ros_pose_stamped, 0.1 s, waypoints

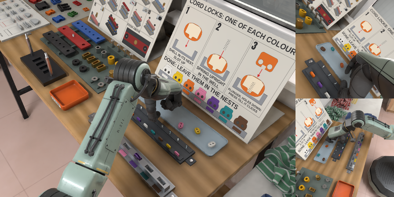R 732 25 35, -2 -13 -99, 99 -11 -1, 12, tips 22 34 128, 23 78 131, 8 52 89, -13 48 80. Base. Camera 162 -255 713, 62 36 -70, 49 -87 -1
pose: {position: {x: 0.7323, y: 0.0245, z: 0.0348}, orientation: {x: 0.744, y: 0.665, z: -0.050, w: 0.040}}
gripper: {position: 0.0117}
thumb: {thumb_x: 0.0221, thumb_y: 0.0344, thumb_z: 0.1284}
index: {index_x: 0.0232, index_y: 0.0784, index_z: 0.1305}
middle: {middle_x: 0.0077, middle_y: 0.0521, middle_z: 0.0893}
ring: {ring_x: -0.0130, ring_y: 0.0480, ring_z: 0.0799}
base: {forward: 0.0000, left: 0.0000, turn_left: 0.000}

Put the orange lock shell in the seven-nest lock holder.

pose: {position: {x: 0.7658, y: 0.0285, z: 0.0313}, orientation: {x: 0.605, y: 0.778, z: -0.105, w: 0.133}}
gripper: {position: 0.0109}
thumb: {thumb_x: 0.0221, thumb_y: 0.0342, thumb_z: 0.1284}
index: {index_x: 0.0229, index_y: 0.0784, index_z: 0.1304}
middle: {middle_x: 0.0077, middle_y: 0.0521, middle_z: 0.0887}
ring: {ring_x: -0.0130, ring_y: 0.0480, ring_z: 0.0800}
base: {forward: 0.0004, left: 0.0000, turn_left: 0.000}
